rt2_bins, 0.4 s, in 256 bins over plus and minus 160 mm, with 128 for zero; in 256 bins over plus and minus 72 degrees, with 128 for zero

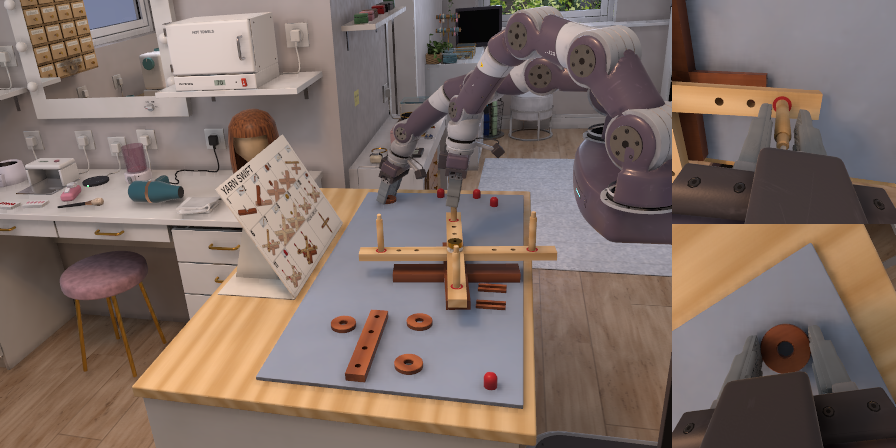R 642 -439 27, 34 -13 -93, -35 -94 1, 49. L 415 -152 134, 14 1 -99, 0 -100 -1, 26. Base. Camera 269 1273 703, 28 -88 -40, -96 -27 -8

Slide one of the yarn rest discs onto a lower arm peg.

0 109 151 162 128 128 126 148 128 129 165 128 128 128 77 128 128 128
